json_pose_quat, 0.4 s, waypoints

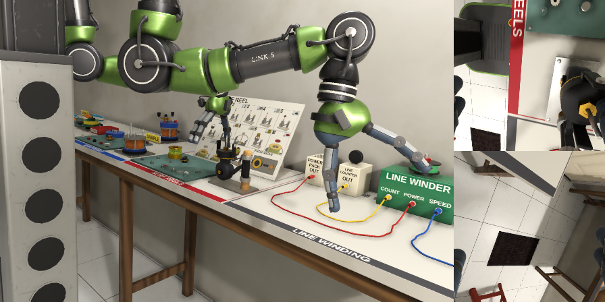R 235 -555 185, 19 -55 -82, 46 -68 56, 126, tips 0 -75 146, 12 74 147, -12 74 147. L 419 15 137, -21 0 -98, 98 0 -21, 126, tips 0 78 144, 12 -74 147, -12 -73 147. Base. Camera -327 -747 338, 72 67 -21, 69 -72 7
{"right": {"position": [0.235, -0.555, 0.185], "rotation": [0.302, 0.918, 0.258, 0.017], "gripper": 0.126, "thumb": [0.000, -0.075, 0.146], "index": [0.012, 0.074, 0.147], "middle": [-0.012, 0.074, 0.147]}, "left": {"position": [0.419, 0.015, 0.137], "rotation": [0.072, -0.704, -0.703, 0.074], "gripper": 0.126, "thumb": [0.000, 0.078, 0.144], "index": [0.012, -0.074, 0.147], "middle": [-0.012, -0.073, 0.147]}, "base": [0.000, 0.000, 0.000]}

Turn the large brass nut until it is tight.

{"left": {"position": [0.419, 0.002, 0.136], "thumb": [0.000, 0.073, 0.147], "middle": [-0.012, -0.074, 0.147]}}
